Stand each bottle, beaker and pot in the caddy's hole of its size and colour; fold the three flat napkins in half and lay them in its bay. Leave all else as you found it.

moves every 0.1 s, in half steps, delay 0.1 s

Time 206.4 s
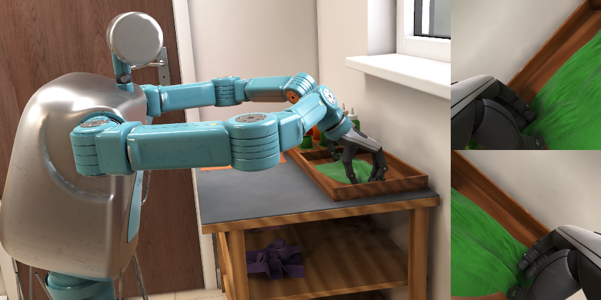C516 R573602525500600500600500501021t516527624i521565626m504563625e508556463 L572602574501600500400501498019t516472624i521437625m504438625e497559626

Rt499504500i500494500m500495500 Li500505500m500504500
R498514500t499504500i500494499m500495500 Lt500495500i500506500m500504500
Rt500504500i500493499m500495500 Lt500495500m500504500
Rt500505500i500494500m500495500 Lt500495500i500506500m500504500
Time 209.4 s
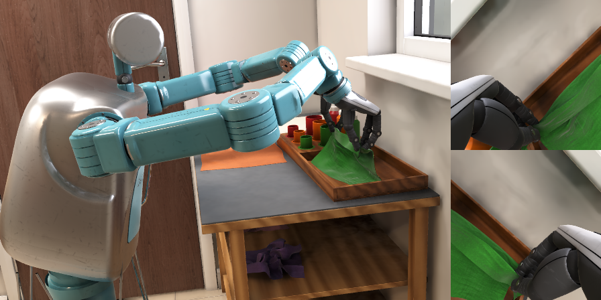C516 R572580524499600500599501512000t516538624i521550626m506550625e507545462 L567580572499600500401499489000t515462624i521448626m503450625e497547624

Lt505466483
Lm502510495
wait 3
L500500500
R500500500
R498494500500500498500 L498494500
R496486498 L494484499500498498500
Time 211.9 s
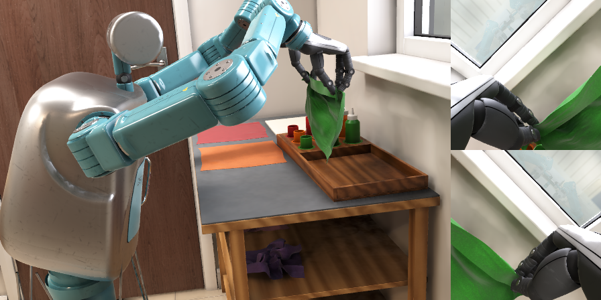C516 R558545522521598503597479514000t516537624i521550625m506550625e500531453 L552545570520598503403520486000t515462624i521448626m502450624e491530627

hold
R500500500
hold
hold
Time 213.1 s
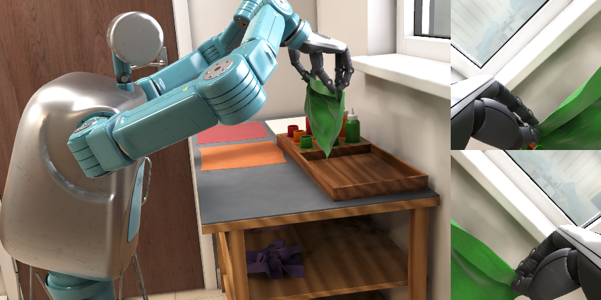C516 R558545522521598503597479514000t516537624i521550625m506550625e500530453 L552545569520598503403520486000t515462624i521448626m502450624e491530627

hold
hold
hold
hold
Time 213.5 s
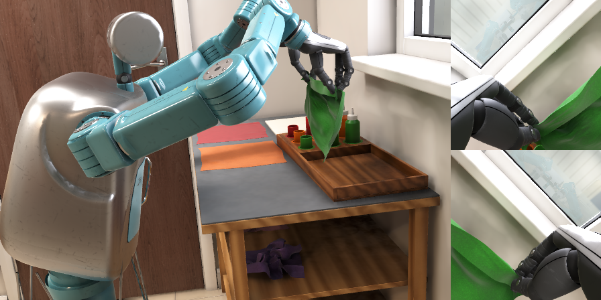C516 R558545522521598503597479514000t516537624i521550625m506550625e500530453 L552545569520598503403520486000t515462624i521448626m502450624e491530627

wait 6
R502504500 L502504500
R504510498500500502500 L504512500
R508522497 L508522497500500502500
R512532497500500504500 L512530497500500504500
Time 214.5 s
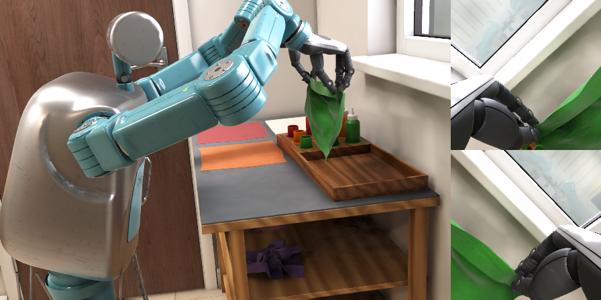C516 R559546521520598503597480514000t516537624i521550625m506550625e500532453 L552546569520598503403520486000t515462624i521448626m502450624e491531627

R514536495500500504500 L514536495500500504500
R514536495500500504500 L514538495498500504500
R514538495498500504500 L514538497498500504500
R514538495498500504500 L514540497500502504500
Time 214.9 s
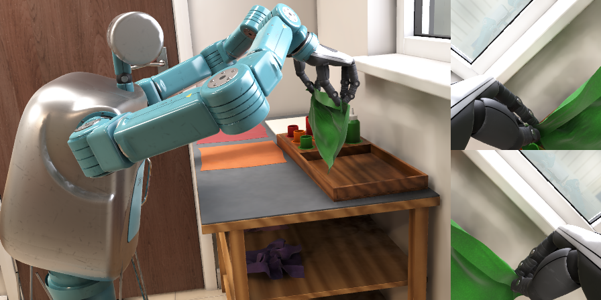C516 R561554521517598503597483514000t516537624i521550625m506550625e501536452 L555554568517599502403517486000t515462624i521448626m502450624e493536626

R514538497500500504500 L514540497500502504500e504516502
R514538497e504512498 L514538499e504512500
R514538499500500502500 L514536501
R512536501 L512538501
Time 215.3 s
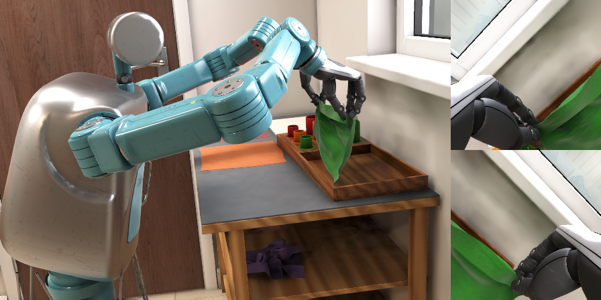C516 R564562520515599503598485514000t516537624i521550625m506550625e502539452 L558562568515599503402515486000t515462624i521448626m502450624e494539626

R514538503 L512538501
R514538503 L514538501
R514536503 L516536503
R516534503 L518534502
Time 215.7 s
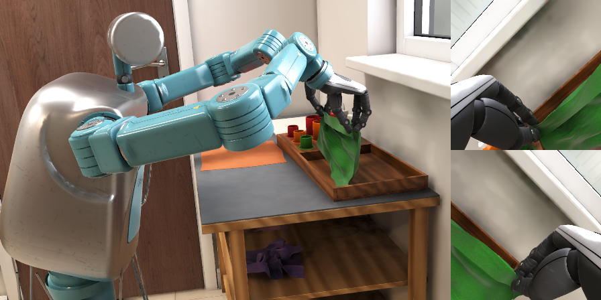C516 R568571520514599503598486514000t516537624i521550625m506550625e503544452 L561571568515599502402515486000t515462624i521448626m502450624e495544627

R520532504500502498500 L520532504500500498500
R525532506500500496500 L522530504500500496500
R527528506501500494500 L525530508500500496500
R527526506501500494500 L529528507501500494500
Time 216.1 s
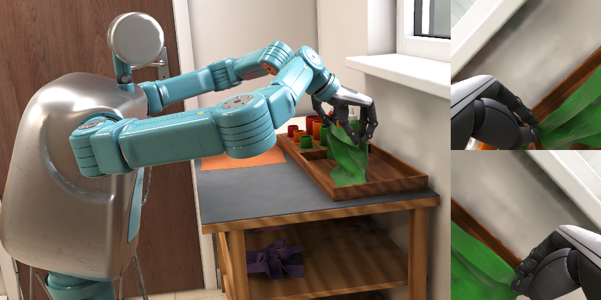C516 R572577521516599502598484514000t516537624i521550625m506550625e505547454 L565577569516599502402516486000t515462624i521448626m502450624e496548627

R527526506501500494500 L529526507501500494500
R527524508501500494500 L527522506499500494500
R520518504 L520516504500500496500e502504498
R512510503500500498500 L512512503
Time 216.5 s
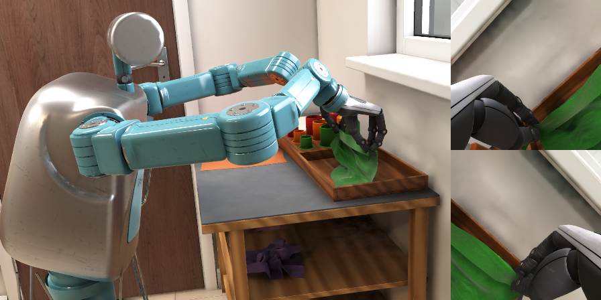C516 R578582523520598503597480514000t516537624i521550625m506550625e506551456 L571582571520598503403520486000t515461624i521448626m502450624e496550626

R506504501500500498500e500496504 L504504502500500498500
hold
L500500500
hold
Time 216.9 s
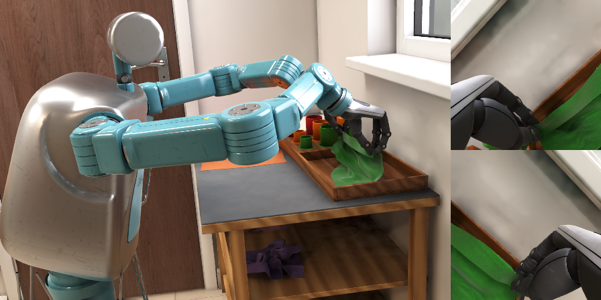C516 R579583523521598503597479514000t516537624i521550625m506550625e506550456 L572583571521598503403521486000t515461624i521448626m502450624e496550626

hold
hold
hold
R498492500 L498492500
R496480500500500502500 L496480500500500502500
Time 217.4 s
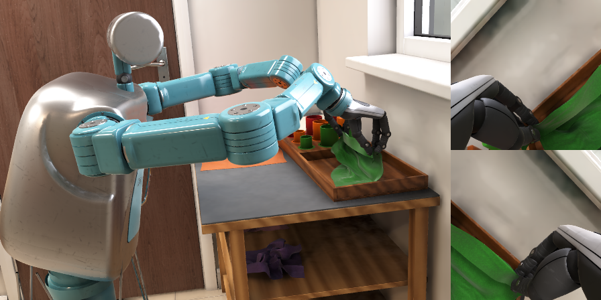C516 R579582523520598503597479514000t516537624i521550625m506550625e506550456 L572582571521598503403521486000t515461624i521448626m502450624e496550626

R492462499498500504500 L492462499500500504500
R488448499499500506500 L488448499501500506500
R486440499499500506500 L486440499499498506500
R484438499499500506500 L484438497499498506500
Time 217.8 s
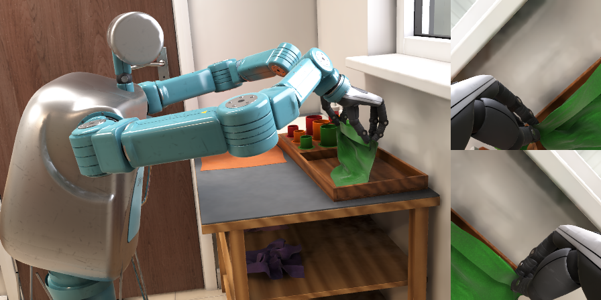C516 R576573523517599502598483514000t516537624i521550625m506550625e505545457 L570573571517598503403517486000t515461624i521448626m502450624e496545625

R482440498499500506500 L480438496501500506500
R478442498499500506500e492462505 L476440498501500508500
R470444499499500506500 L470446499499500508500
R464448497499500508500 L465448495499500508500e490466499
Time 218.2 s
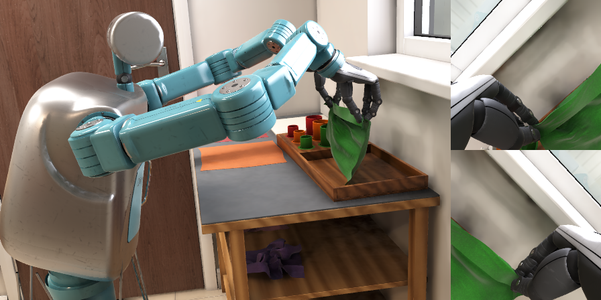C516 R571560522512599502598487514000t516537624i521550625m506550625e504538458 L564560570512599502402512486000t515462624i521448626m502450624e495539623

R459452496499500508500 L461450495499500508500e490466499
R457454494499500508500 L457454494499500508500e490468499
R453460494499500510500 L453462494499500508500
R451468494499500510500 L449470494499500510500
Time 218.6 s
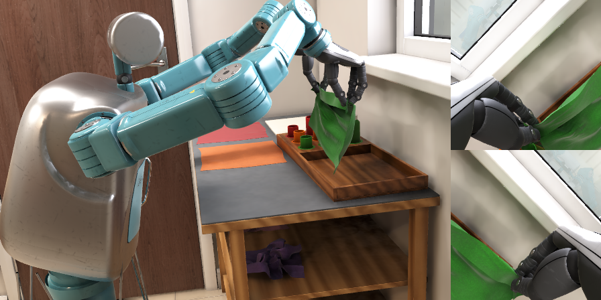C516 R562551521506600501599494515000t516538624i521550625m506550625e502532457 L555551569507600501401507486000t515462624i521448626m502450624e493532623

R447482493499500510500 L447480493499500512500
R443488491497500510500 L443488493499500512500
R439496491497500512500 L439494491499500510500e487474511
R439498493499500512500 L439498491499500512500e475462514
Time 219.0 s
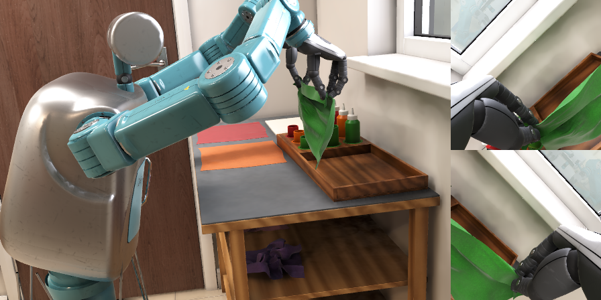C516 R548548519498600499599502515000t516538624i521550626m506550625e500530454 L541548567498600500401498486000t515462624i521448626m502450625e491528625

R439500491499502512500e488490481 L439500491499500512500e473456512
R441504489497502512500e488488483 L441502491499500512500e475464512
R443508491497500510500 L443508493499498510500e481476512
R449518492499500508500 L449520492499498510500
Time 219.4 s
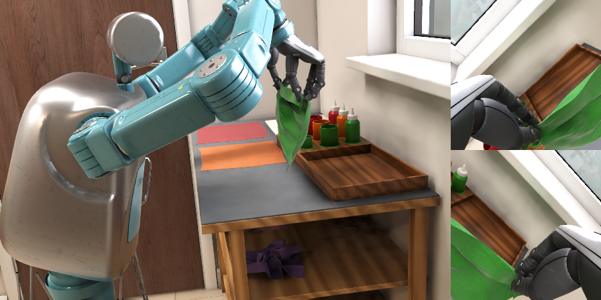C516 R536548517492600498599509514000t516538624i521550626m506550625e498528450 L529549565491600499401491485000t515462624i521448626m502450625e486521628

R459532496501500506500 L461530493499500506500
R472542497500500504500 L472540497
R488548499i498477488 L488548499
R506552501500500500500 L504554502500500500500
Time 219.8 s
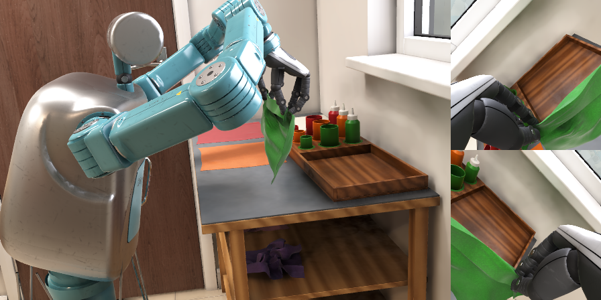C516 R530558517489599498598511514000t516538624i521550626m506550625e498532447 L523558564489599499402489485000t515462624i521448626m502450625e486524630

R520554504500500496500 L520554502500500496500
R530552503501500494500 L531552505501500494500
R539548505501500494500 L539548505501500494500
R545544506501500492500 L545544506501500492500e508524503
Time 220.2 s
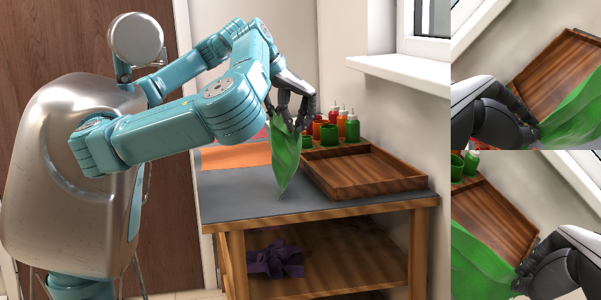C516 R537569518493600499599507514000t516538624i521550626m507550625e499539446 L530569565493600500401493485000t515462624i521448626m502450625e489530632

R549542508501498492500 L549542508501500492500e507522505
R549538506501500492500 L549538508501500492500e506520503
R551536508501500490500 L551536508501500490500e510526499
R553532507501500490500 L553532507501500490500e512530497
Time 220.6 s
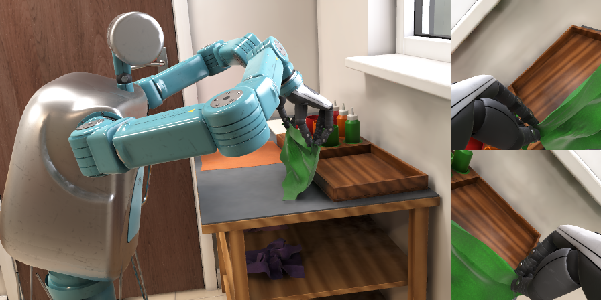C516 R547576519499600499599501514000t516538624i521550626m506550625e501544447 L540576567498600501401499485000t515462624i521448626m502450625e491535632

R555528509501500490500 L555528509501500490500
R557526507503500488500e507514511 L557526507501502488500
R557522507503500488500e507512511 L557522507501500488500
R553518507501500490500e507512513 L553520509501500490500
